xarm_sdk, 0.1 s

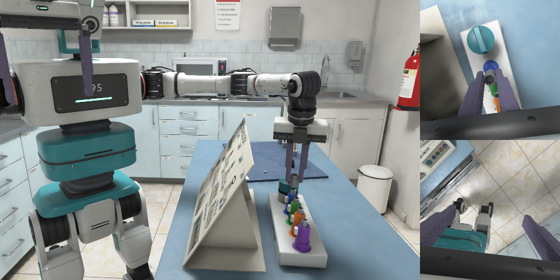R 345 -140 405, 0 0 -100, 0 -100 0, 128. L 548 394 152, -8 11 -99, 79 62 0, 22. Base. Camera 1002 -264 495, -75 59 -30, 62 79 1
right.set_servo_cartesian([344.8, -140.4, 404.8, -180.0, 0.0, 0.0])
right.set_gripper_position(850)
left.set_servo_cartesian([548.1, 394.5, 152.2, 180.0, -7.9, 128.1])
left.set_gripper_position(145)
base.move(0.0, 0.0, 0.0)

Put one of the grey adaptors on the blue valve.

right.set_servo_cartesian([344.7, -140.4, 404.8, -180.0, 0.0, 0.0])
left.set_servo_cartesian([548.5, 395.2, 148.6, 179.9, -7.7, 128.1])
left.set_gripper_position(5)
base.move(-0.1, 0.0, 0.0)
